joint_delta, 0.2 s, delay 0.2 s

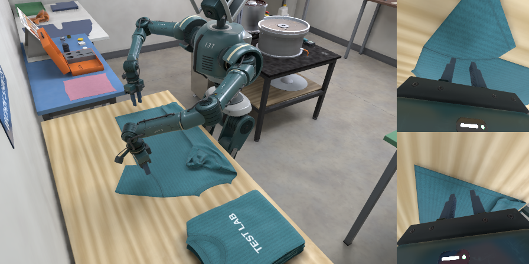R joints 85 62 -111 114 -98 64 -66, 379 -256 873, -3 11 -99, -87 -48 -3, 33. L joints 81 33 -101 64 96 -81 32, 531 254 875, -19 0 -98, 4 -100 0, 34. Torso joints 443. Base. Camera 789 1113 1751, -40 -68 -61, -87 49 2

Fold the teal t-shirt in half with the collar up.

R490440519412506510615500 L492482511479431595522497 B500500500
